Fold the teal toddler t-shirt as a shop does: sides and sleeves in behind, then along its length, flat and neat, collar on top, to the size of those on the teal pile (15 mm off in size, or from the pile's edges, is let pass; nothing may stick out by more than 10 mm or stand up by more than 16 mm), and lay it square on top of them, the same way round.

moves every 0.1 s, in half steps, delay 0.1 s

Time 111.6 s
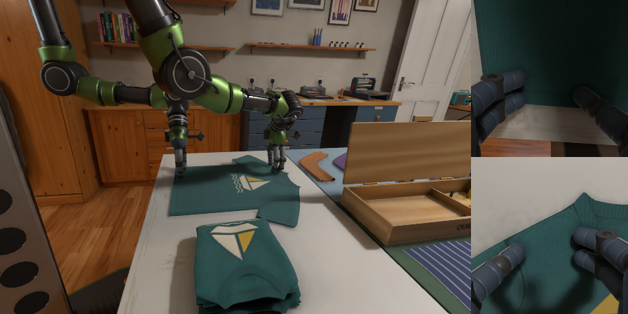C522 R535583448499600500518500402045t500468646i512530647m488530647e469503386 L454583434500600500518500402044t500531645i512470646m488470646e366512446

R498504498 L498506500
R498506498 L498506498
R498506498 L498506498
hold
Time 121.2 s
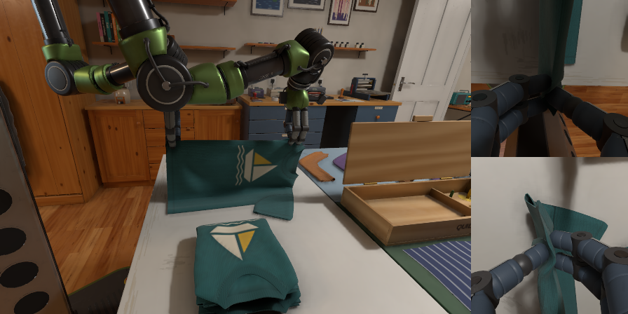C522 R541547412502599487518486402000t500491642i512508644m488509644e463508374 L459547397502599486518486403000t500506642i512493644m488493644e372511442

hold
hold
R496502504498500498500 L496502506498500498500
R495504510496500498500 L497506512
R493508518494500498500 L495510518496500498500
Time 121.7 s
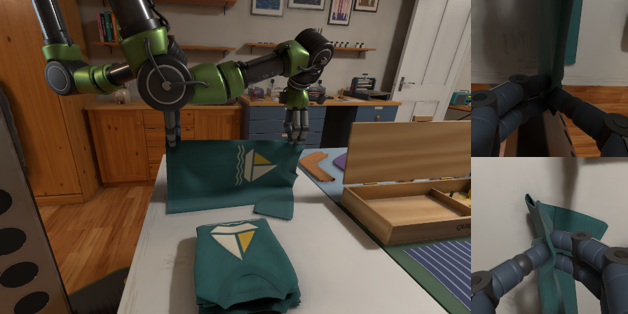C522 R541547412503599486517486403000t500491642i512508644m488509644e463507375 L459547397502599486518486403000t500506642i512493644m488493644e372511442

R493510522494500498500 L493512522494500498500
R494512526494500498500 L494514526494500498500
R494514528494500498500 L492516529494500498500
R494516530494500498500 L492518531494500498500
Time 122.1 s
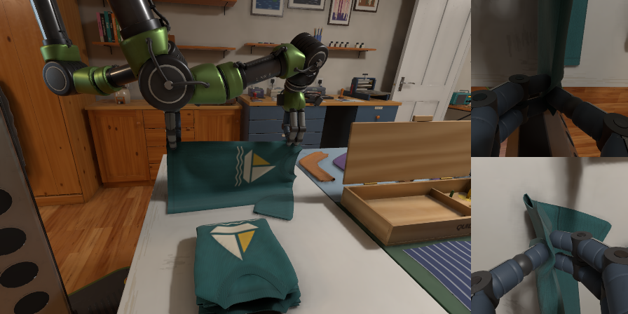C522 R540549416503598483517483403000t500491642i512508644m488509644e463507376 L458549401503598483518483403000t500506642i512493644m488493644e370512444

R492518533494500498500 L492520533492500498500
R492520535492500496500 L492520535492500498500
R492520537492500496500 L492520537492500498500
R492520537492500498500 L490522537492500498500
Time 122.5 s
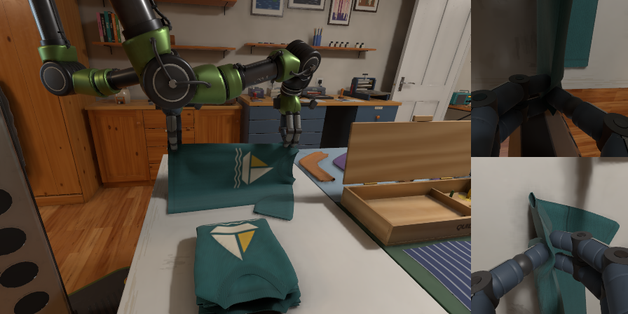C522 R539553421504598479517478404000t500491642i512508644m488509644e463507379 L457553406504598479517478404000t500506642i512493644m488493644e367512445

R492522537492500498500 L490524537492500498500
R492524537492500498500 L492526537492500498500
R492524537492500498500 L492524537492500498500
R492522537492500498500 L492524535492500498500
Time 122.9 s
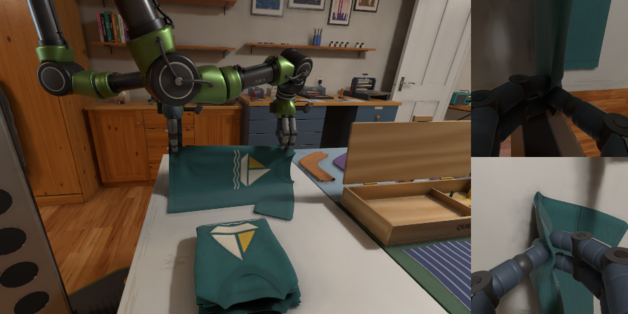C522 R538557427505596473517473405000t500491642i512508644m488509644e464506382 L456557413505596474517473405000t500506642i512493644m488493644e364512445

R492522535492500498500 L492524535492500498500
R492522533494500498500 L492522533494500498500
R492520531494500498500 L492522531494500498500
R494518528494500498500 L492520527494500498500
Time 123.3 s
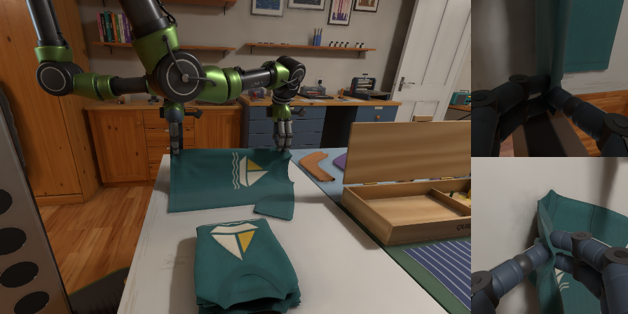C522 R537561434506595468517468407000t500491642i512508644m488509644e465505386 L455561419506595469517468407000t500506642i512493644m488493644e363512446

R493518524494500498500 L493520524494500498500
R493516522496500498500 L495516522
R495512518496500498500 L495514518496500500500
R497508512 L497508512
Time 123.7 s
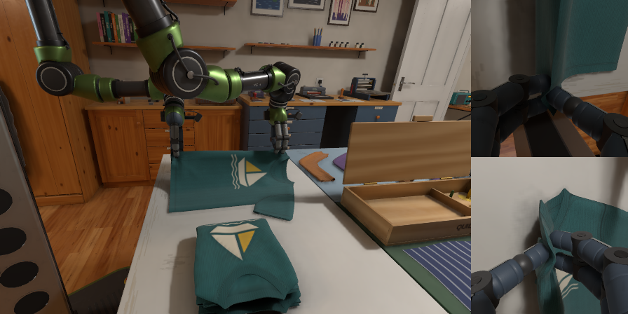C522 R536565438507593465516464408000t500491642i512508644m488509644e467503389 L454565423507594465517465408000t500506642i512493644m488493644e362512446

Rt500518490
R498500500
hold
hold
hold
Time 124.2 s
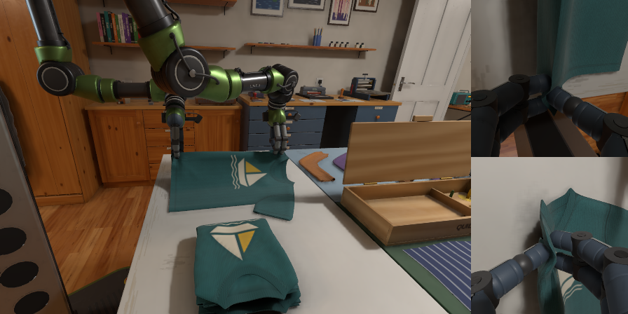C522 R536566440507593464516463408000t500491642i512508644m488509644e467503390 L454566425506593464517464408000t500506642i512493644m488493644e363512446

hold
R496502504 L496504504498500498500
R495506510498500500500 L495510510
R495512516 L493514516496502498500
R495514520498500500500 L493516520
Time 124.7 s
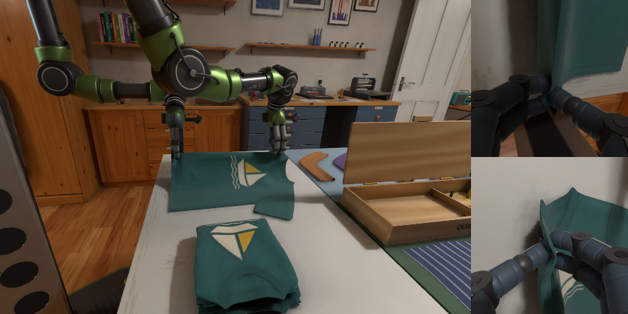C522 R536567441507593463516463409000t500491642i512508644m488509644e467503391 L454567426507593463516463409000t500506642i512493644m488493644e362512446

R495518522 L495518522
R493518524 L493522524
R494522526 L494522526
R494522528498500498500 L494522526
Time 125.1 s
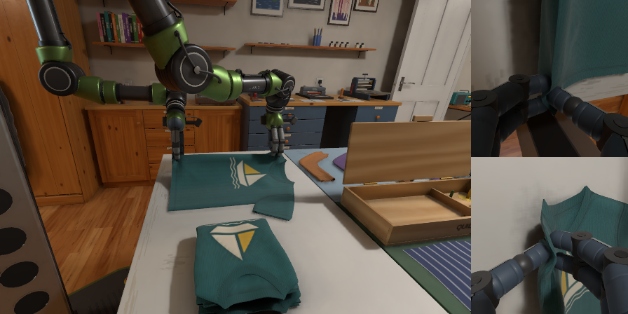C522 R535570445507592463516462409000t500491642i512508644m488509644e469501393 L453570430507592462516462409000t500506642i512493644m488493644e363512446

R494522530 L494522528498500500500
R492522531 L492524531
R494520530500500500500 L492524533
R492520531 L494522530
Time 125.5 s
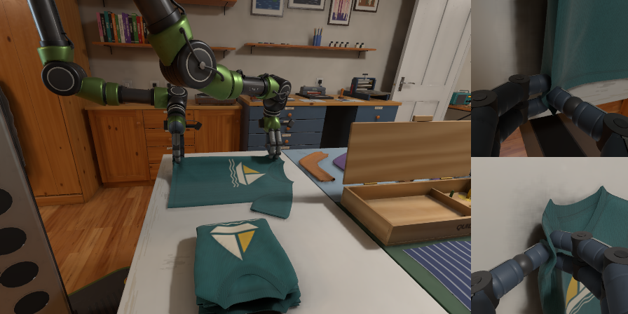C522 R534575450507592461516461409000t500491642i512509644m488509644e470499397 L452575435507592461516461409000t500506642i512493644m488493644e364512447

R494520530500500500500 L494520530
R494520530 L494520528500500500500
R494518528 L494520528
R494516526500500500500 L494518526498500498500
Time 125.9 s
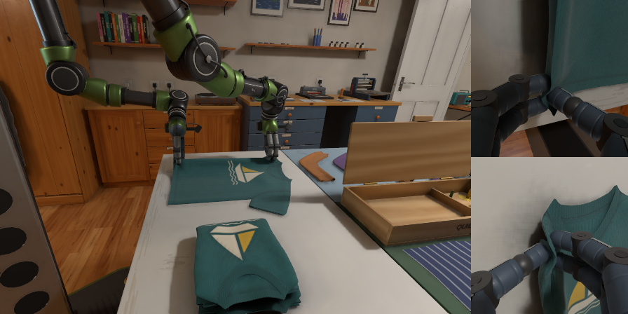C522 R533579456507592461516460410000t500491642i512509644m488509644e473496402 L451579441507592461516460410000t500506642i512493644m488493644e366512448

R493514522 L493516524
R495512520498500500500 L495512520
R495510518 L495510518
R495508516 L497508516
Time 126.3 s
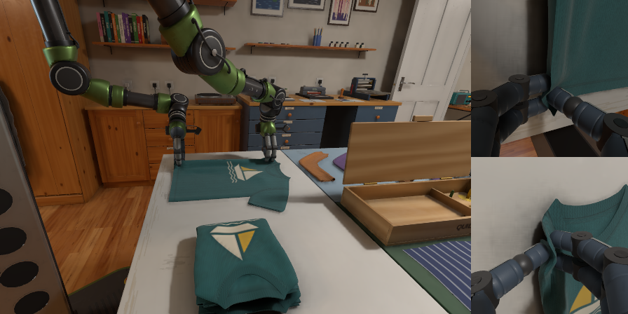C522 R532581460507591460516460410000t500491642i512509645m488509644e475492407 L450581445508591460515459410000t500506642i512493644m488493644e368512449

L497506510
hold
hold
hold
hold
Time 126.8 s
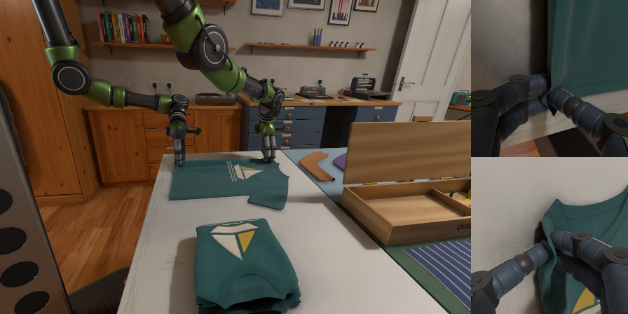C522 R532582462507591460516459410000t500491642i512509645m488509644e477489410 L450582447508591460515459410000t500506642i512493644m488493644e369512450

hold
hold
R500498498
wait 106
R498496500t500517491i500486494m500486494 L498498500500498502500t500485492i500513495m500513495
R498494502502500498500t500514493i500489495m500488495 L496496500t500487494i500510496m500511496
R496494504t500510496i500492497m500492497 L496496502t500492496i500507497m500507497
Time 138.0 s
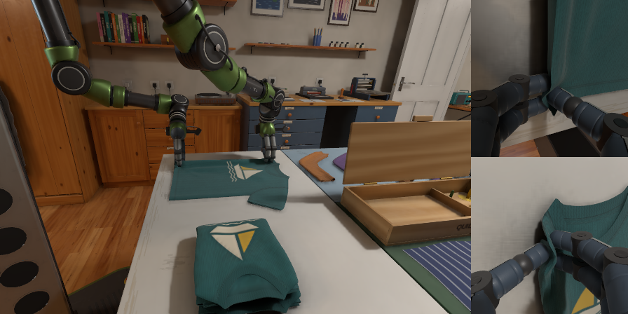C522 R532582461507591460516459410000t500491642i512509645m488509644e477489410 L450582447507591460516459410000t500506642i512493644m488493644e369512450

R496494502502500500500t500508497i500494498m500493498 L496496502502500500500t500502500i500498500m500498500
R496494500502500500500t500505499i500497499m500496499 L498496502t500509503i500492502m500492502
R498494500t500496501i500504500m500503500 L498494502504500500500t500511503i500491502m500491502
R498494500502500500500t500491502i500509501m500508501 Lt500512503i500489502m500490502
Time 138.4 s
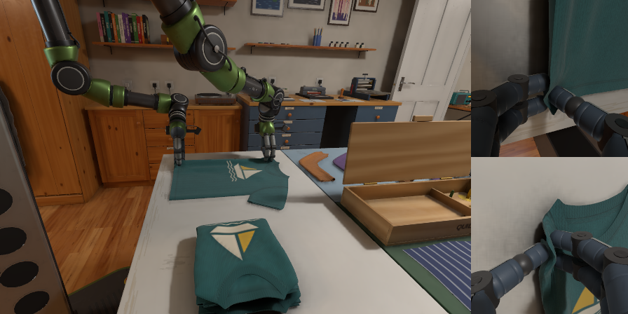C522 R532582462507592461516460410001t500491643i512509645m488509645e476490409 L450582447507592461516460410001t500509643i512491645m488491645e368512450

R498494502504500502500t500491503i500508502 L498496502504500502500t500506501i500494501m500494501
Rt500490502i500509502m500509502 L498496502t500505500i500494500m500495500
R498496502t500494501m500506501 L498494504t500503500m500496500
R498494502502500500500t500494500i500506500m500506500 L498494502502500500500t500505500i500495500m500495500
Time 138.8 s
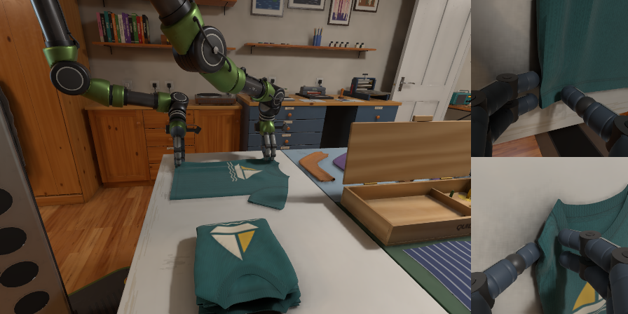C522 R532581463507593463516462409019t500482646i512517647m488517646e476491409 L450581448506593463517462409021t500520646i512482647m488482647e368512449

R496494502t500497500i500503500 L498496502
R496494502504500500500t500496500i500505500m500505500 L498496502502500500500t500505500i500496500m500495500
Rt500497500 L498496502504500500500i500497500
R498494502t500495500i500505500m500505500 L498494502t500504500i500495500m500495500
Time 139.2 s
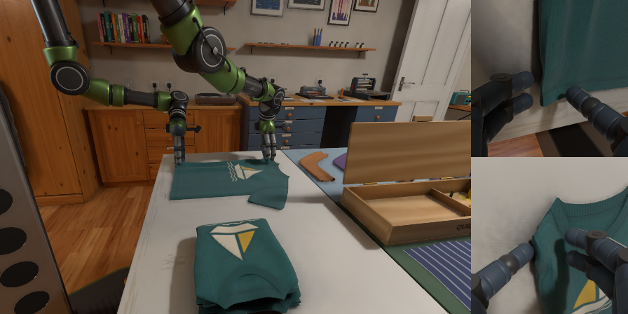C522 R532581463507593464516463408030t500476646i512523647m488523646e475491408 L450581448506593464517463409031t500525646i512477647m488477647e368512449

R498494502502500500500 L498494502t500503500
R498494502t500495500i500505500m500505500 L498496502502500500500t500505500i500495500m500495500
R498492502504500500500 L498494502504500502500
R498486500506500502500 L498488502506500502500
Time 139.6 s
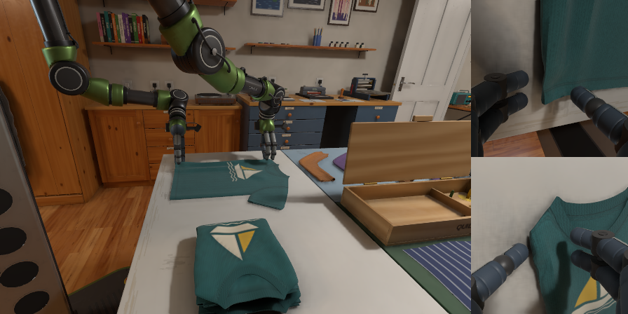C522 R532580464507594465516465408040t500471646i512528647m488528646e475492408 L449580449506593465517464408040t500529646i512472647m488472647e367512449

R498478498510500501500 L498478500508500502500
R498468494512500501500 L500468496512500501500
R497462490514500501500 L499462490514500503500
R501458478516500503500 L501460480516500503500
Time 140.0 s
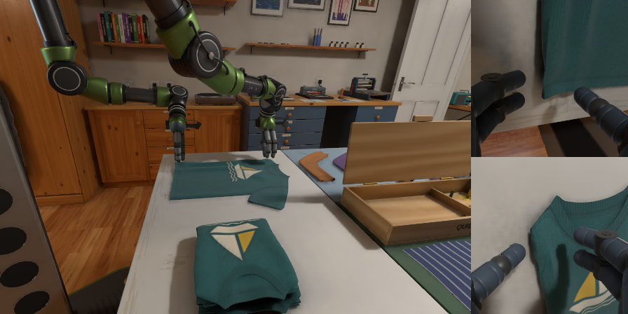C522 R532577464506595470517470406044t500469646i512530647m488530647e473494404 L449577449505595469517469407045t500532646i512470647m488469647e366512448

R502460472516500503500 L502462472516500503500
R503472478 L503472478
L501484488506500500500
R498496496
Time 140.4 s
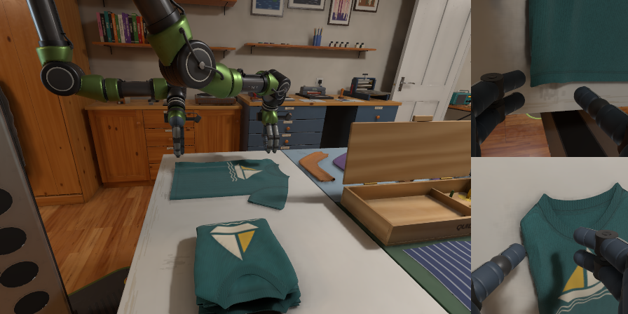C522 R532570461505598479517478404044t500469646i512530647m488530647e470499397 L450571446503598479518478404045t500532646i512470647m488469647e363512447

R498498500500500500500
hold
R498498496 L498500496
R501494486504500502500 L501496484502500500500
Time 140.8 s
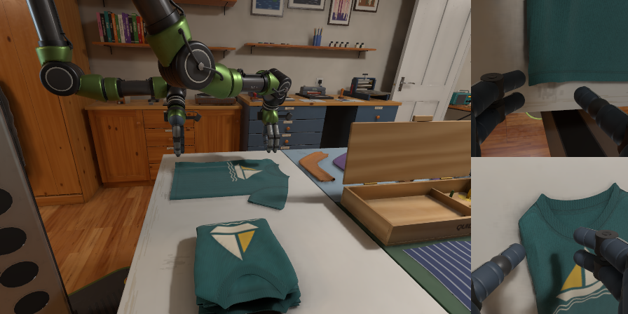C522 R532570461504598479517479404044t500469646i512530647m488530647e470499397 L450570446504598479518479404045t500532646i512470647m488469647e363512447

R504492472506500504500 L506492470504500502500
R507488455508500504500 L509488455508500502500
R507486444508500502500 L509486445510500501500
R508486435510500501500 L508486437510500501500
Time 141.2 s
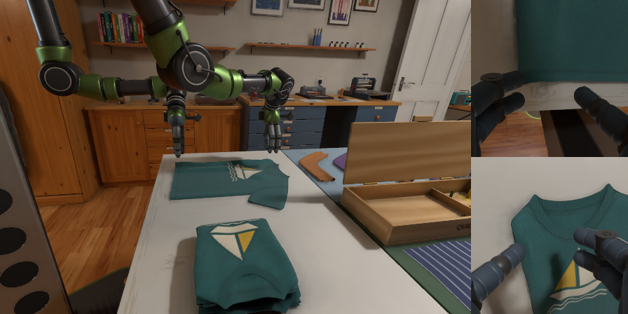C522 R533569457503598482517482403044t500469646i512530647m488530647e469501394 L451569442503598481518481403045t500532646i512470647m488469647e363512446

R508486431512500501500 L510486431510500501500
R512490427512500501500 L512490425510500501500
R512494423512500501500 L512494423512500501500
R512500423510500501500 L510498423512500501500
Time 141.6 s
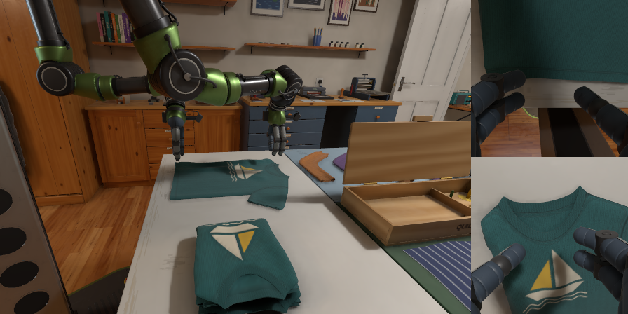C522 R535567445502599489518489402044t500469646i512530647m488530647e465505386 L453567430502599488518488402045t500532646i512470647m488469647e363512446

R510502425510500503500 L510502427510500501500
R508506431510500501500 L508506431510500501500
R508508437510500501500 L508508437508500502500
R507510446508500502500 L507508446508500500500
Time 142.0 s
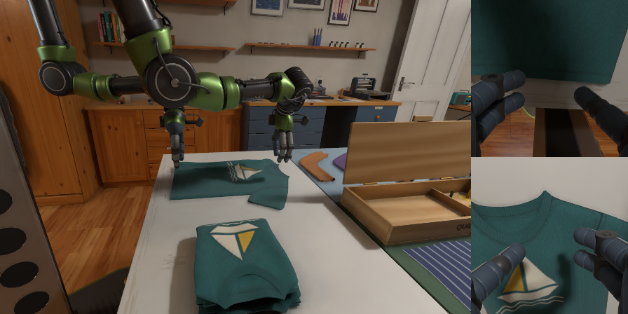C522 R537567432501600496518496402044t500469646i512530647m488530647e463507379 L456567418500600495518495402045t500532646i512470647m488469647e366512445

R505508456506500502500 L505508456506500500500
R502504472 L502506472
hold
R498498498
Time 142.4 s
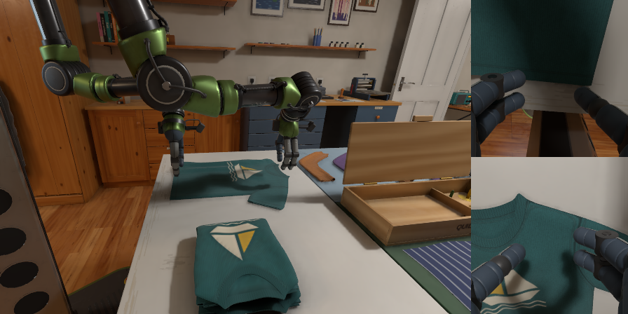C522 R539569424500600500518500402044t500469646i512530647m488530647e462508375 L457569409500600500518500402045t500532646i512470647m488469647e369512444

hold
hold
hold
L498498500
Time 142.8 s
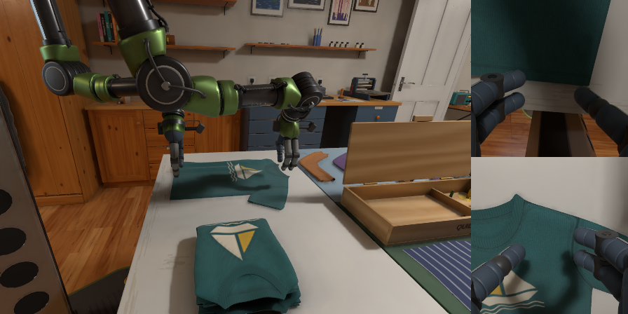C522 R539569424500600500518500402044t500469646i512530647m488530647e462508375 L457569409500600500518500402045t500532646i512470647m488469647e369512444

hold
R496498500
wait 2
R496506500 L496506502
R496514500 L496516502
R496522500 L496526502
R496528500 L498530502
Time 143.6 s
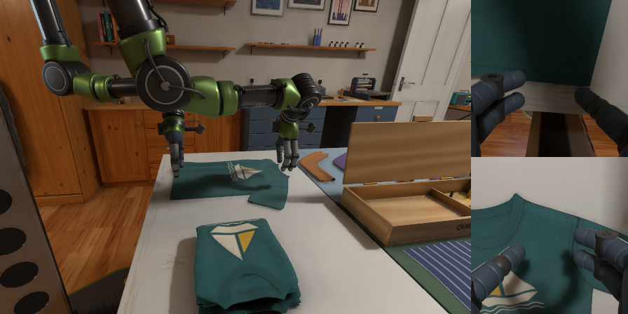C522 R539570424500600500518500402044t500469646i512530647m488530647e462508375 L457570409500600500518500402045t500532646i512470647m488469647e369512444

R494532500 L498532504
R494534500 L498534504
R494534500 L496536504
R494532498500500498500 L496534502
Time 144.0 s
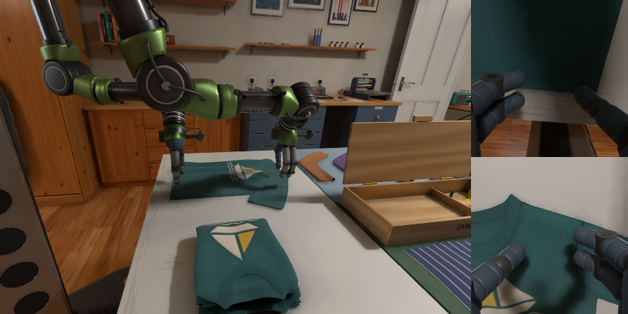C522 R538576424499600500518500402044t500469646i512530647m488530647e462508375 L457576410500600500518500402045t500532646i512470647m488469647e369512444

R494528498 L496530502502502500500
R494522498 L498522502
R496514500 L498514502
L498506500
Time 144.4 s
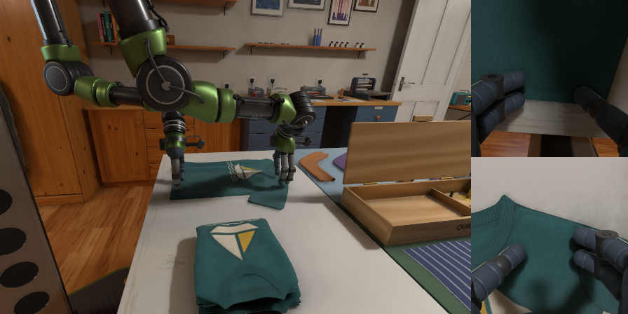C522 R538581424500600500518500402044t500469646i512530647m488530647e462508375 L457582410500600500517500402045t500532646i512470647m488469647e370512443

hold
hold
hold
R498500500 L498500500
R498502500 L498502500
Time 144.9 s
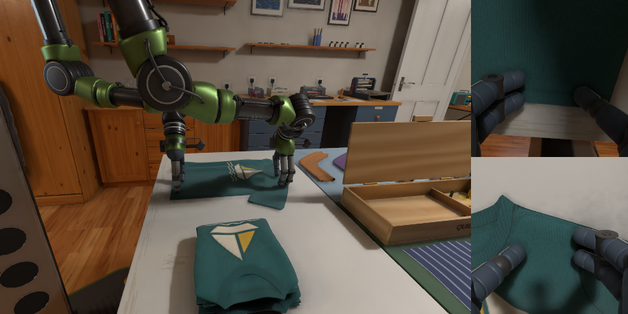C522 R537582424500600500518500402044t500469646i512530647m488530647e462508375 L457582410500600501517501402045t500532646i512470647m488469647e370512443

R498504500 L498504500
R498504500 L498506500
R498504500 L498506500
R498504500 L498506500
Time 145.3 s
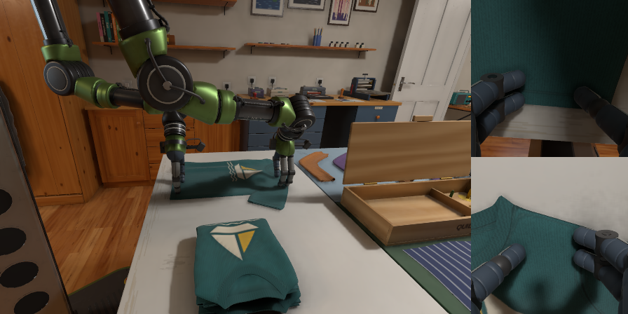C522 R538583424500600500518500402044t500469646i512530647m488530647e462508376 L457583410500600500517501402045t500532646i512470647m488469647e371512443

R498506500 L496506500
R498506500
hold
hold
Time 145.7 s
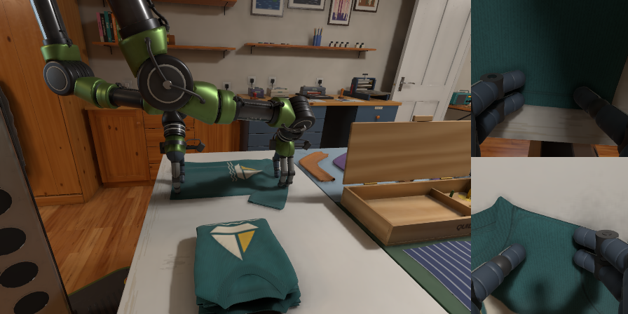C522 R538584424500600500518500402044t500469646i512530647m488530646e463507376 L457584410500600500517500402045t500532646i512470647m488469647e371511443

hold
Rt500499500
hold
Rm500501501
hold
Ri500500499 Lm500501500
hold
Rt500499500 Li500499500
Rt500502500i500498500m500498500 Lt500497500i500502500m500502500
R498504498t500508499i500494500m500494499 Lt500491498i500506499m500506499
Rt500513497i500490499m500490498 Lt500486496i500510498m500510498
R496502498t500514496i500490498m500489498 Lt500487497i500511498m500511498
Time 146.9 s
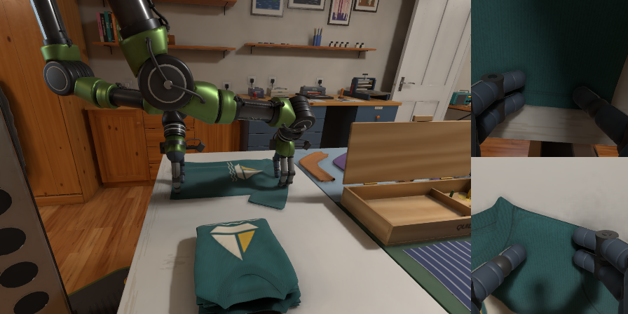C522 R538584424500600500518500402041t500471645i512529646m488529646e463507376 L457584410500600500517500402041t500529645i512471646m488471646e371512443

R496502498t500514496i500489498m500488498 Lt500488497i500511498m500511498
Rt500507499i500493499m500493499 L496504500t500494499i500507499m500507499
R496502500t500501501i500497500m500497500 Lt500498500i500503500m500503500
R496502500t500498502i500500501m500500501 Lt500502502i500500501m500500501
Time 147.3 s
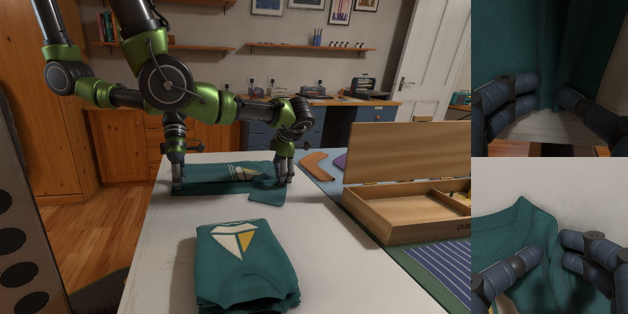C522 R538584424500600500518500402013t500486641i512517644m488517644e463507376 L457584410500600501517501402014t500515642i512483644m488483644e371512443

Rt500497502 L498504500t500503503m500499502
R498504500t500497502i500502502m500501502 Lt500504503i500498502m500498502
Rt500497502
Rm500502501 Lt500503501i500499501m500499501
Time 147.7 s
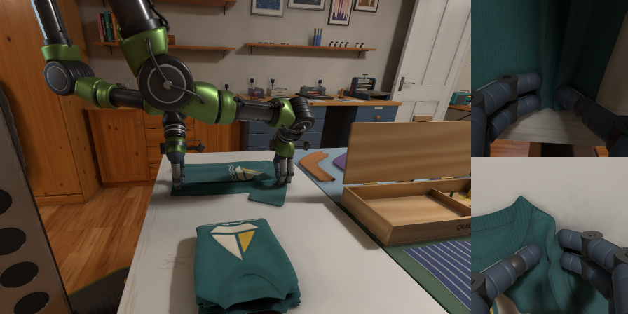C522 R538584424500600500518500402015t500484643i512517645m488516645e463507376 L457584410500600501517501402015t500516644i512483645m488483645e371511443

Rt500497501i500502501m500502501 Lt500503501m500499501
Rt500495501i500504501m500504501 Lt500505501i500497501m500497501
R498504498t500493501i500505501m500506501 Lt500507501i500495501m500495501
Rt500493501i500506501 L496504500t500507501i500494501m500494501
Rt500493502i500506501m500506502 L496504500500500500500t500507501i500494501m500494501
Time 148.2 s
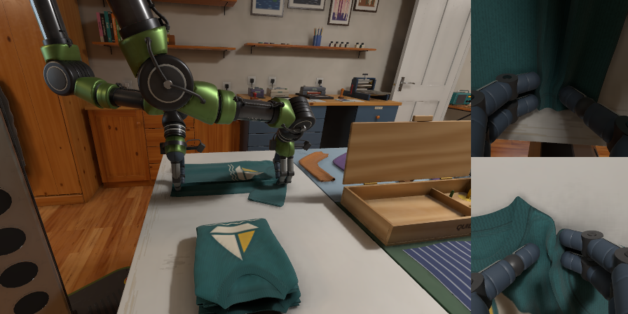C522 R538584424500600500518500402020t500481644i512518646m488518645e463507376 L457584410500600500517500402019t500519644i512482645m488482645e371511443

R496504498i500505501m500506502 Lt500506502i500494502m500494502
Rt500500501i500500501m500501501 L496506500t500500501i500500501m500500501
Rt500505499i500495499m500497499 Lt500493498i500505499m500504499
Rt500509497i500492498m500494498 Lt500488496i500509497m500509497
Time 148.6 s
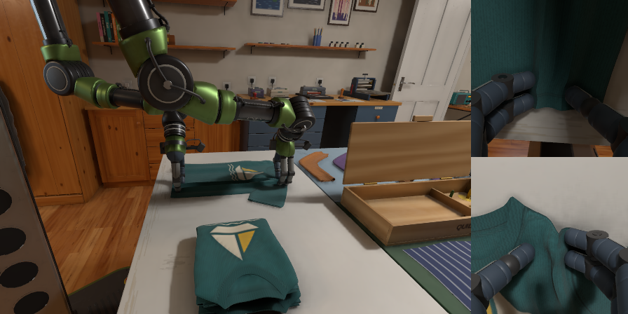C522 R538584424500600500518500402026t500478645i512522646m488521646e463507376 L457584410500600500518500402027t500523645i512479646m488479646e371512443

Rt500509497i500492498m500493498 L496506500t500488496i500509497m500509497
Rt500511496i500491497m500491498 Lt500487495i500511497m500511497
Rt500509497i500492498m500492498 Lt500491497
Rt500506498m500494499 Lt500495499i500505499m500505499
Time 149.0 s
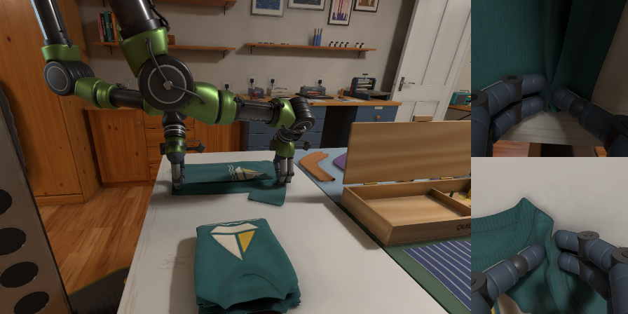C522 R538584424500600500518500402006t500489641i512512644m488513644e463507376 L457584410500600500517500402002t500509640i512489643m488489643e371512443

Rt500501501i500498501m500498501 L498502500t500500502i500501501m500501501
R498502500t500498502i500500501m500501501 L498504500t500503503i500499502m500499502
R498504500t500497502i500501501m500502501 Lt500504503i500498502
Rt500497502i500501501m500502501 Lt500504502m500498502
Rt500496502i500502502m500503502 Lt500504502
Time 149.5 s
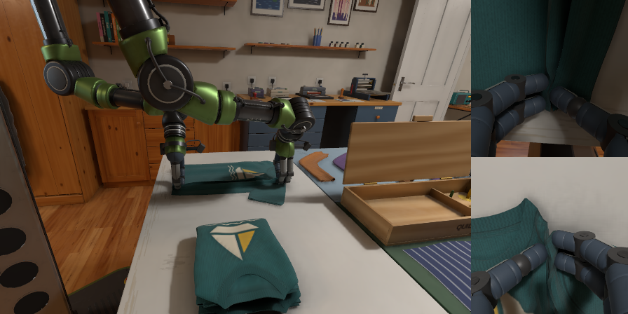C522 R538584424500600500518500402004t500490642i512511644m488511644e463507376 L457584410500600500517500402002t500509642i512490644m488490644e371511443

Li500498502
Lt500504502i500497502m500496502
Rt500501500i500499500m500499500 Lt500503502m500497502
R498504500t500506498i500496498m500496499 L496504502t500499500i500500501m500501500
Rt500508497i500494498m500494498 Lt500495498i500503499m500504499
Rm500495499
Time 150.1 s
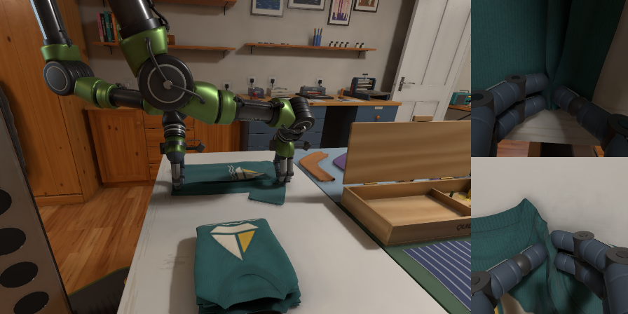C522 R538584424500600500518500402003t500490643i512510644m488510644e463507376 L457584410500600500517500402004t500511643i512490645m488490645e371511443

Rt500511495i500490497m500491497 Lt500491497i500506498m500506498
Rt500514493i500488495m500489496 Lt500488495i500509497m500509497
Rt500517491i500485493m500486494 Lt500483491i500514494m500514494
Rt500518490i500485493m500486494 L498504500t500482490i500515493m500515493
L498506500t500481490i500515493m500515493
R496504498
hold
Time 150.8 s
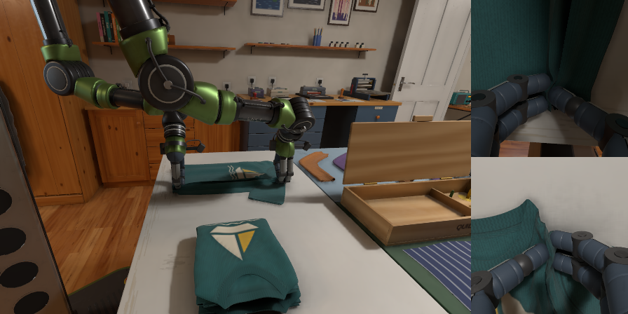C522 R538584424500600500518500402000t500491642i512509644m488508644e463507376 L457584410500600500517500402000t500507642i512492644m488492644e371512443

L496504500
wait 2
R498496500500500502500 L498496500
R498488500502500502500 L496490502
R498480502 L496482502502498502500
R498476502504500500500 L496478504504498502500i500515493m500515493
R496472506504500500500 L496474504
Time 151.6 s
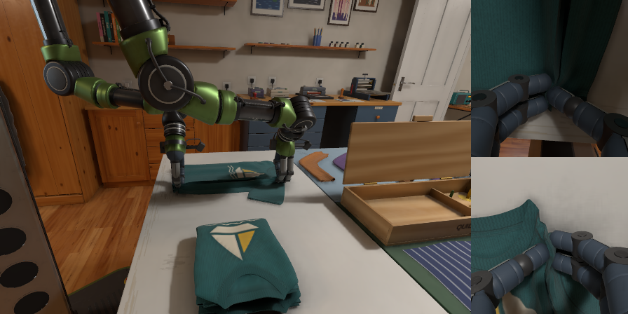C522 R538583424499600501518501402000t500492642i512509644m488507644e462508376 L457583411500600501518501402000t500506642i512493644m488493644e370512443

R496472506504500502500i500485493 L496474506504500500500
R497470510504500502500 L496472508504500500500
R497470512504500502500 L497472512506500500500
R497468516506500500500 L495470514506500502500
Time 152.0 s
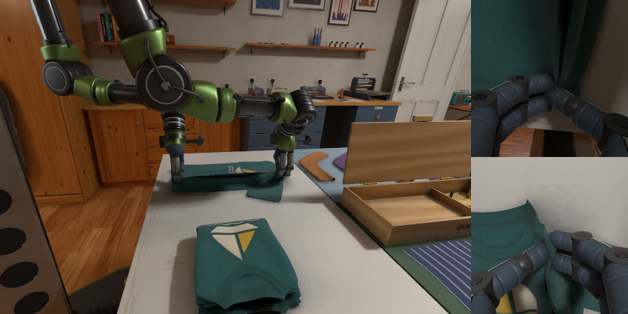C522 R537579425499600503518503402000t500492642i512508644m488507644e462508375 L457578412499600503518503402000t500506642i512493644m488493644e370512444

R495468518506500500500 L493468518506500502500
R495468522506500500500i500485493 L493468520506500502500
R493466524506500502500 L493468524506500502500
R494466528506500502500 L492468527506500502500
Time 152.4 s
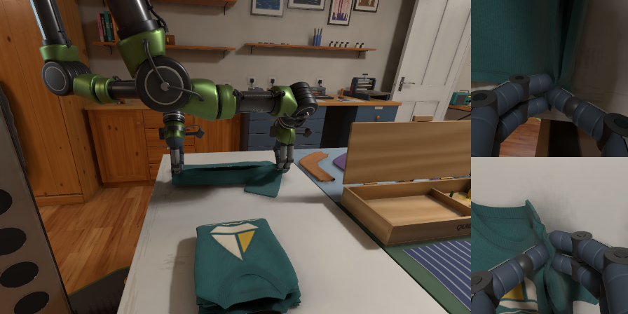C522 R537573428499600506518507402000t500492642i512508644m488507644e461508375 L456573415499600507518507402000t500506642i512493644m488493644e369512444

R494464530506500502500 L492466531506500502500
R494466534506500502500 L492466535506500500500
R492464539506500502500 L492466537506500500500
R490466541506500500500 L490466539506502502500
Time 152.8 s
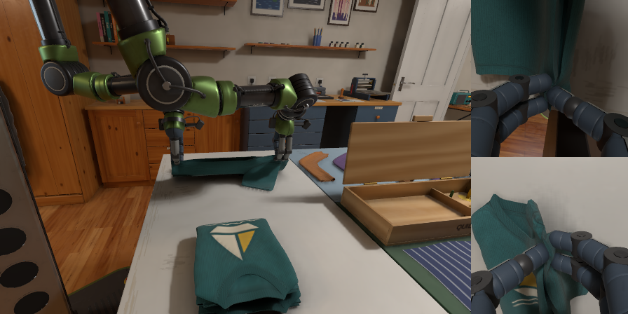C522 R536567434497599510518510402000t500492642i512508644m488507644e461508376 L455567420498599510518510402000t500506642i512493644m488493644e368512444

R490466543506500500500 L490466543508500502500
R491466545506500500500m500487494 L491466545508500502500
R491466547506500502500 L489468547508500502500
R491468549508500502500 L489468549506500502500
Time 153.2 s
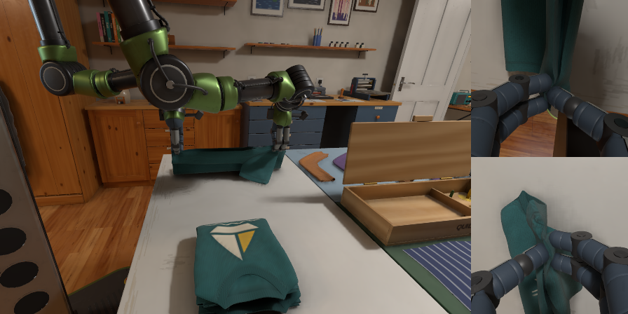C522 R535562441497599513518514403000t500492642i512508644m488507644e462507378 L454562427497599514518514403000t500506642i512493644m488493644e366512445

R489468551 L489470549506500502500
R489468551506502502500 L489470551506500502500
R489470553506502502500 L489472551506500502500
R491472551506500500500 L489474549506500502500
